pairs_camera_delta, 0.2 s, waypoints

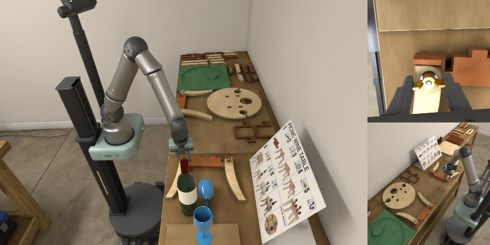R -3 172 1190, 9 72 69, 100 -9 -3, 41. Base. Camera 929, -8 -78 -62

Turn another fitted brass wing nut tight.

position x=+1 y=+0 z=+0 rotation rx=+2.6 ry=+20.1 rz=+18.6 grip=-10 | base forward=+0 left=+0 turn_left=+0.0
